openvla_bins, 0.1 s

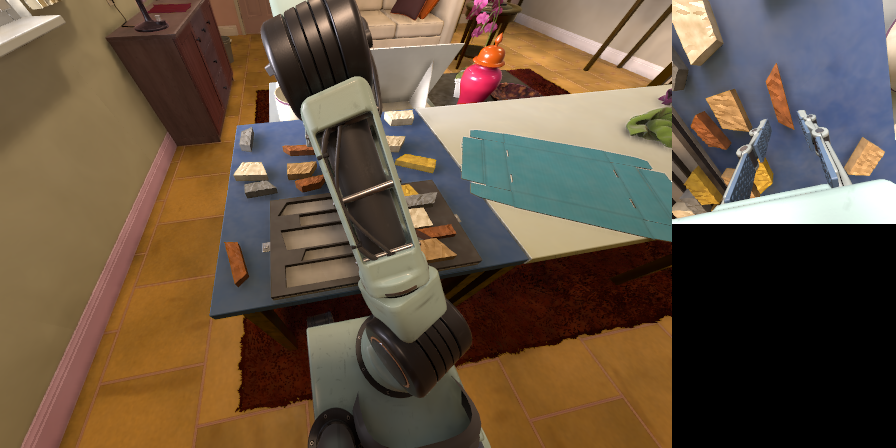R -77 -270 673, 0 59 81, -7 -81 59, 49. Base. Camera 1252, 0 -59 -81

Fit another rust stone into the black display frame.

128 131 133 128 128 128 75 128 128 128
